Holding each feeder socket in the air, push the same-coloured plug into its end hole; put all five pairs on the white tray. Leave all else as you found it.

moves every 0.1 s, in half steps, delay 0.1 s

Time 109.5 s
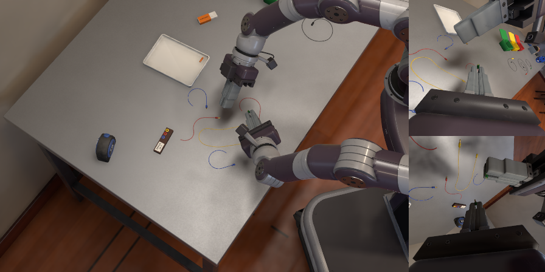C567 R511862425468573440552460424004e573767444 L529870425483543589582457537004e578790358

L490486515529454440500
L488488516529458442500
L486490516527464451500
L485492515524470460500
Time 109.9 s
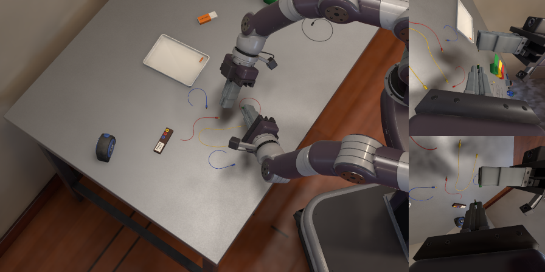C567 R511862425468573440552460424004e573767444 L526868429472534590540419543004e579791360

L483494513512482478500
L484496511504494493500
L491496507
L498496501
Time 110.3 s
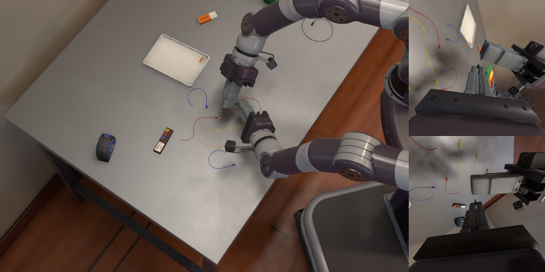C567 R511862425468573440552460424004e573767444 L522867432467531589524411540004e579794363

hold
hold
hold
R504502501
R507506504501500498500
